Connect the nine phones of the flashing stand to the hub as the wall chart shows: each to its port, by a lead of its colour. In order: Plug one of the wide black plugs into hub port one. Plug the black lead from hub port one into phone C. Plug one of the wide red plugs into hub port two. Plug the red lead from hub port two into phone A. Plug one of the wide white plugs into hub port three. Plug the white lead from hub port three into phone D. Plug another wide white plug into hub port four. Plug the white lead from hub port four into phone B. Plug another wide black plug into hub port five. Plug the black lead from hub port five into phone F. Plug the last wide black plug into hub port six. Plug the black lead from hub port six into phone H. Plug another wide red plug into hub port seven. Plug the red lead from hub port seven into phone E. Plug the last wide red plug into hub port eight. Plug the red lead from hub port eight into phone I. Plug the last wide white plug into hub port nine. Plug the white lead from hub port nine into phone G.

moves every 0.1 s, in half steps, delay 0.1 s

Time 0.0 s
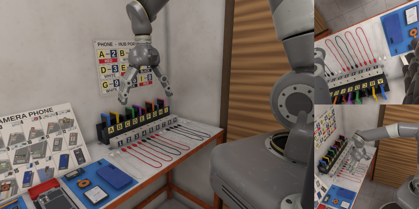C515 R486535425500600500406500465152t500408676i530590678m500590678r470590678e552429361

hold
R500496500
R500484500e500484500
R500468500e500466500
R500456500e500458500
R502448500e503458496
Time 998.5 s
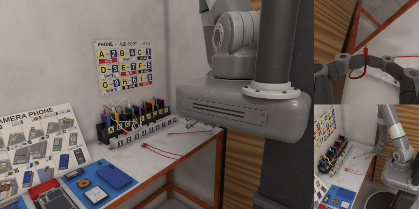C515 R565589480505594535401500512001t500485658i530626655m500509660r470625657e549429457

R490404497486500501500
R492406498486498501500
R491412499487496502500
R495412501487496502500
R495404501486496501500e539456397
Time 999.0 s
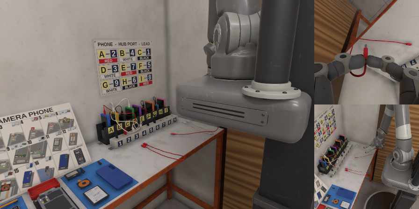C515 R563564479503597524401501511001t500485658i530626655m500509660r470625657e555406430

R491400499487496502500e512462402
R487402502489496503500
R489408507490496501500
R491412511492498502500
R491414511495498501500
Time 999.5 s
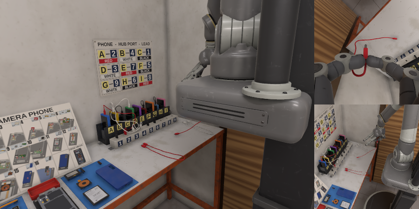C515 R560537479502599515400501508001t500485658i530626655m500509660r470625657e558396404

R491416511496496500500
R490418513496496500500
R490416513496496502500
R489422514497496501500
R486432520498494499500
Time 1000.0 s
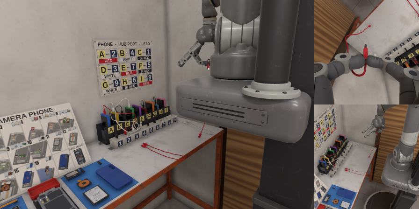C515 R557514482501599512400500505001t500485658i530626655m500509660r470625657e552394390

R486452520
R491478511
hold
hold
hold
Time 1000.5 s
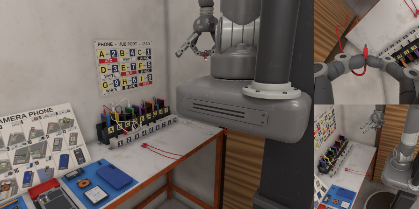C515 R554505485501599511400501503001t500485658i530626655m500509660r470625657e551394388

hold
R483494520502494501500
R462492540503490502500
R450504552506488501500
R444516558509488501500
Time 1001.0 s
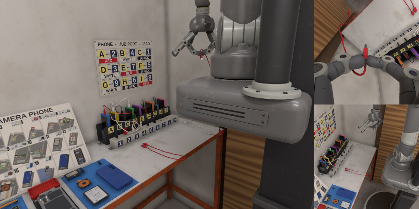C515 R549505491499599513400500498001t500485658i530626655m500509660r470625657e552394391

R446524559509488501500
R448530555511486502500
R453544551513488501500
R456558546515490502500
R462572540517492503500e511518556
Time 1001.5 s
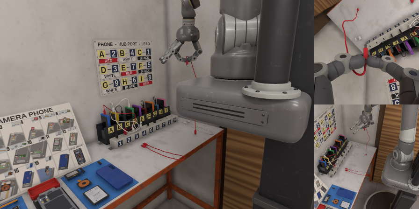C515 R535514506497598521401500487001t500485658i530626655m500509660r470625657e554397406

R468582537517494503500
R471588536519494504500
R469588535519494504500
R470588531519492504500
R474584528519488504500
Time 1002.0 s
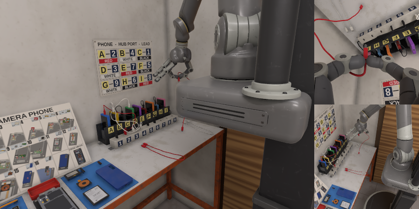C515 R525537517493593535402500481001t500485658i530626655m500509660r470625657e554403424

R477578526515482507500
R480574525512478507500
R486570524511472509500
R488566521510466511500
R489562522512466512500
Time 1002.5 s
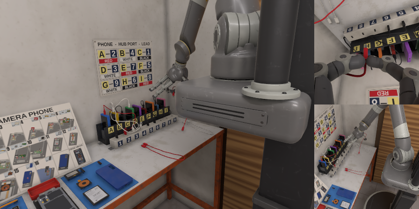C515 R519559525479588542408497460001t500485658i530626655m500509660r470625657e554415442

R488560521512468512500
R487554518512470512500
R489546514510474511500
R496532511508482507500
R499520506506488506500
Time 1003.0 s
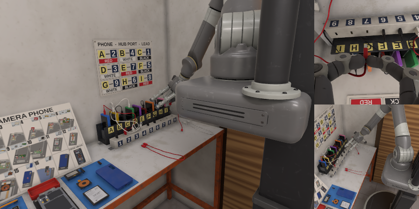C515 R515573530460582541423494437001t500485658i530626655m500509660r470625657e575433457

R497508501
hold
R500500500
hold
hold
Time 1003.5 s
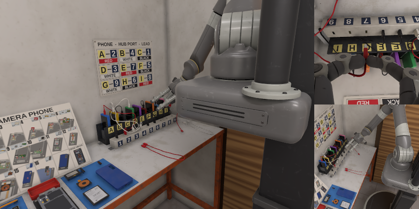C515 R515575530456580541426494434001t500485658i530626655m500509660r470625657e580438459

hold
hold
R499500497
hold
hold
